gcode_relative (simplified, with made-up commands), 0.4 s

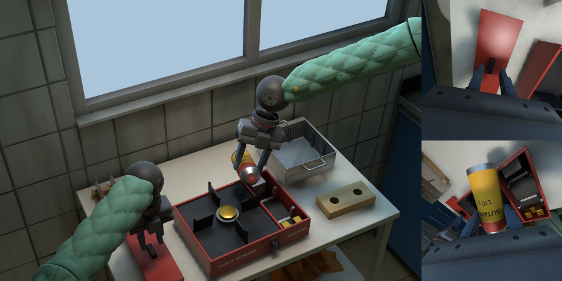R 737 172 981, -12 35 -93, -29 -91 -31, 51. L 672 456 882, 0 0 -100, 10 -99 0, 34. Camera -254 630 1985, 72 -26 -64, -35 -94 -1

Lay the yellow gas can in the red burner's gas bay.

T1 G91 G1 X-44.4 Y-45.1 Z-8.5 A-15.6 B-11.8 C17.6 S41.2
T2 G91 G1 X-0.2 Y0.3 Z0.0
